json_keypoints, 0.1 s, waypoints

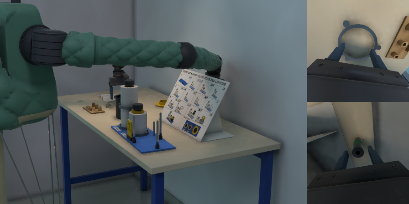R 1029 -169 100, 0 0 -100, 98 -20 0, 58. L 823 386 57, 0 1 -100, -95 32 1, 76. Base. Camera -720 -1828 697, 61 75 -24, 78 -63 0
{"right": {"points": [1029.3, -168.6, 219.8, 990.9, -161.3, 99.8, 1067.5, -177.1, 99.8]}, "left": {"points": [823.4, 385.2, 177.2, 777.4, 401.4, 57.5, 868.4, 370.3, 57.0]}, "base": [0.0, 0.0, 0.000]}

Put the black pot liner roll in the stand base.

{"right": {"points": [1028.9, -168.3, 213.7, 990.6, -161.0, 93.7, 1067.1, -176.9, 93.7]}, "left": {"points": [822.9, 385.3, 177.4, 777.0, 401.5, 57.6, 868.0, 370.4, 57.1]}}
